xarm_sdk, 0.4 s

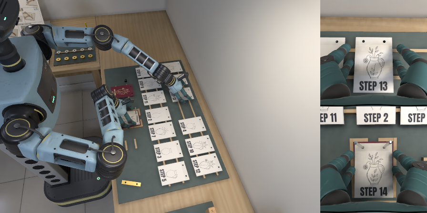R 405 -47 836, 44 -1 -90, -1 -100 0, 74, tips 19 -45 131, 19 45 131, -19 47 131, -19 -47 131. L 717 50 834, 61 -1 -79, -1 -100 0, 88, tips 19 52 131, 19 -52 131, -19 -52 131, -19 52 131. Base. Camera 384 -607 1711, 17 55 -82, 97 -23 5
right.set_servo_cartesian([404.8, -47.1, 836.5, -180.0, -26.2, -0.8])
right.set_gripper_position(562)
right.move_thumb(18.6, -45.4, 131.0)
right.move_index(18.6, 44.7, 131.2)
right.move_middle(-18.6, 46.8, 131.0)
right.move_ring(-18.6, -47.3, 131.1)
left.set_servo_cartesian([717.4, 49.7, 833.6, -180.0, -37.9, -0.5])
left.set_gripper_position(667)
left.move_thumb(18.6, 51.6, 130.6)
left.move_index(18.6, -52.2, 131.0)
left.move_middle(-18.6, -52.1, 131.0)
left.move_ring(-18.6, 52.2, 130.9)
base.move(0.0, 0.0, 0.0)

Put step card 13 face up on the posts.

right.set_servo_cartesian([405.1, -47.0, 836.5, -180.0, -26.2, -0.8])
right.set_gripper_position(841)
right.move_thumb(18.6, -63.3, 131.0)
right.move_index(18.6, 63.6, 131.2)
right.move_middle(-18.6, 44.9, 136.7)
right.move_ring(-18.6, -44.3, 136.8)
left.set_servo_cartesian([717.0, 49.7, 831.8, -180.0, -37.8, -0.5])
left.set_gripper_position(565)
left.move_thumb(18.6, 44.0, 131.1)
left.move_index(18.6, -44.3, 131.5)
left.move_middle(-18.6, -45.1, 131.2)
left.move_ring(-18.6, 45.9, 130.8)
base.move(-0.2, -0.2, 0.0)
